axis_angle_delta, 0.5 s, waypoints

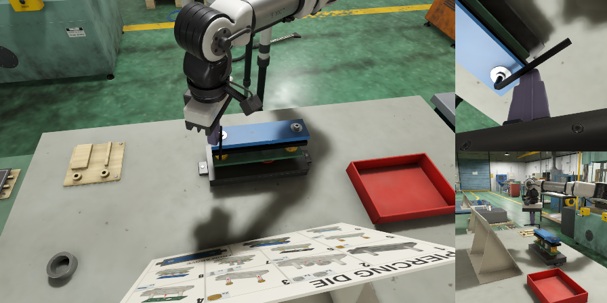R 804 -139 161, 0 1 -100, 86 -50 -1, 0. Base. Camera 1161 -161 568, -61 9 -78, 15 99 -1

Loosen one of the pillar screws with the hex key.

position: -1.7 4.4 0.0; rotation: 0.00 0.00 -1.00 7.8; gripper: 0.0
base: 0.0 0.0 0.0
